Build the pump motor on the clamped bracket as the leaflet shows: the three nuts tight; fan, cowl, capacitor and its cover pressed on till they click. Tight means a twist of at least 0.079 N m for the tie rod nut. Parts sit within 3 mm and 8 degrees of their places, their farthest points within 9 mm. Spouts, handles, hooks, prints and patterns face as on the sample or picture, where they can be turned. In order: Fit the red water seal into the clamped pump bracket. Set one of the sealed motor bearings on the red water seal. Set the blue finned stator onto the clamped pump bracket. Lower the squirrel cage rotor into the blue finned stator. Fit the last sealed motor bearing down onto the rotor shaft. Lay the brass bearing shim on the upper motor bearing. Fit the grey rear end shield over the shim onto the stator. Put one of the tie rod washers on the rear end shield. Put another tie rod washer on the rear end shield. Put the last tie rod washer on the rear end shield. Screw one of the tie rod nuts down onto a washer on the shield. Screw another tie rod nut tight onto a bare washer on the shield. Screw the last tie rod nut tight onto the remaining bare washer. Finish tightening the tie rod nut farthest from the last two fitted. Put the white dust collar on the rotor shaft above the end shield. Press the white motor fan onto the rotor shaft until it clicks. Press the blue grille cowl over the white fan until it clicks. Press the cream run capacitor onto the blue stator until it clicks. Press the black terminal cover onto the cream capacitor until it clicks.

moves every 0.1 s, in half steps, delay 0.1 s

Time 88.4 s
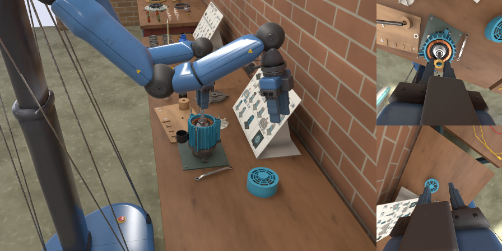C533 R563630463520597483436500423046e477603473 L510665542500600501540500408025e435619568

L500524500
L500522500
L498530501
L498538501
L500538500
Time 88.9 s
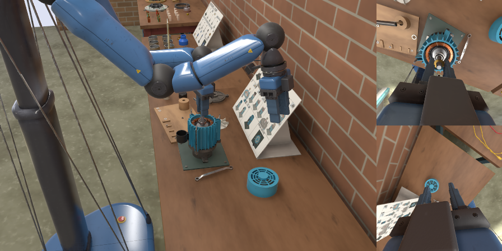C533 R563630463520597483436500423046e477603473 L510672542500600501540500408025e435619568

L500536500
L498526501
L498516501
hold
hold
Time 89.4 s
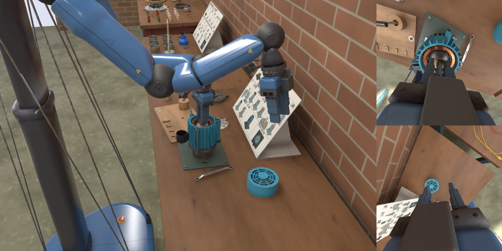C533 R563630463520597483436500423046e477603473 L510680542501600500540500408025e434619568

hold
hold
L498502501501500502508
L498500501
hold
L500500500
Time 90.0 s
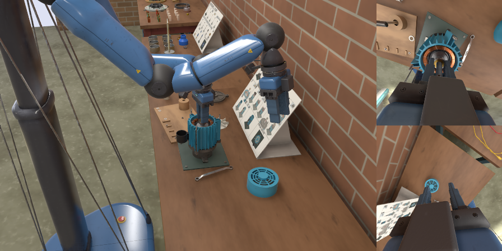C533 R563630463520597483436500423046e477603473 L510680542500600501540501408025e434619568

hold
hold
hold
hold
L500482500
L500460500
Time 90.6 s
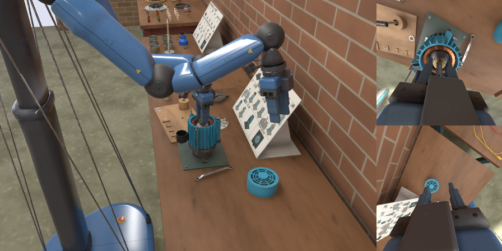C533 R563630463520597483436500423046e477603473 L510680542500600501540501408033e435619568

L498442501
L499432503500500500515
L502434516
L507444536
L513454563
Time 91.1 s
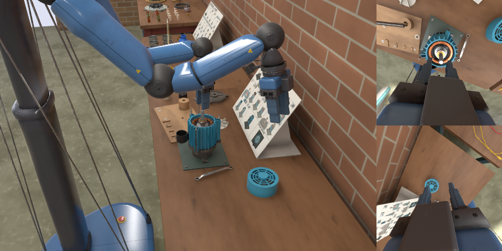C533 R563630463520597483436500423046e477603473 L510663545500600501540500408043e435619569

L518464587500502500500
L520474599500508500500
L519480602500512500500
L519484604500514500500
L519488604500514500500
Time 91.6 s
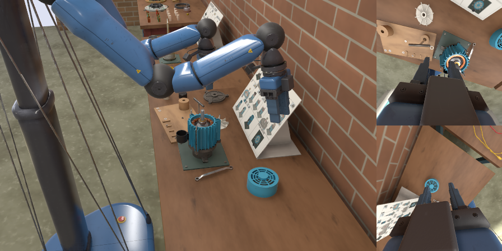C533 R563630464520597483436500423046e477603473 L515655570500600500534500406048e438619576

L521488603503514501500
L523488602502514499500
L521488603502514499500
L519486604502514499500
L519486602500514500500
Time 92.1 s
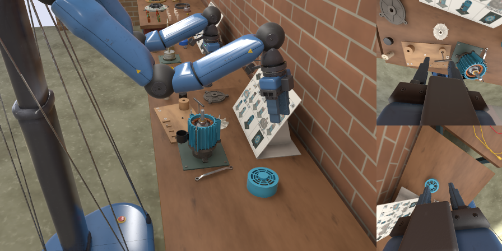C533 R563630463520597483436500423046e477603473 L521652599500600500520500402048e444615586

L517486603500514500500
L516486605
L516486605502504499500
L515484603
L515484603
